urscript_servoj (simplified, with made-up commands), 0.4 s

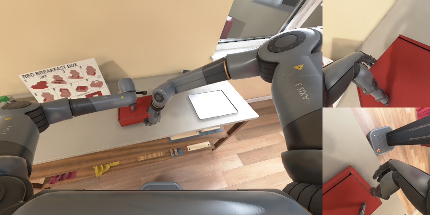R joints 98 38 -115 94 -61 34 27, 487 69 138, 52 56 -65, -70 -15 -70, 26, tips 17 25 124, 25 68 124, 6 68 124, -15 69 121. L joints 57 53 -78 96 40 -68 74, 621 189 86, -16 12 -98, -98 -16 15, 96, tips 16 13 122, 29 -106 124, 6 -107 125, -18 -107 121. Torso joints 720. Base. Head 0 52. Camera 125 -2 667, 62 0 -79, 0 -100 0
right: servoj([1.7191, 0.6566, -2.0058, 1.6437, -1.0630, 0.5848, 0.4672])
right: rq_move(187)
right: set_thumb([0.017, 0.025, 0.124])
right: set_index([0.025, 0.068, 0.124])
right: set_middle([0.006, 0.068, 0.124])
right: set_ring([-0.015, 0.069, 0.121])
left: servoj([0.9929, 0.9217, -1.3637, 1.6758, 0.7057, -1.1794, 1.2960])
left: rq_move(0)
left: set_thumb([0.016, 0.013, 0.122])
left: set_index([0.029, -0.106, 0.124])
left: set_middle([0.006, -0.107, 0.125])
left: set_ring([-0.018, -0.107, 0.121])
set_torso([0.720])
set_base([0.000, 0.000, 0.0000])
set_head([-0.0016, 0.9073])

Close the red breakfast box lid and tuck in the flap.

right: servoj([1.7204, 0.6675, -2.0044, 1.6484, -1.0586, 0.5916, 0.4586])
right: rq_move(186)
right: set_thumb([0.017, 0.026, 0.123])
right: set_index([0.026, 0.068, 0.124])
left: servoj([0.9818, 0.9197, -1.3688, 1.6821, 0.6593, -1.1761, 1.3350])
left: set_thumb([0.019, 0.011, 0.123])
set_base([0.000, 0.000, -0.0003])
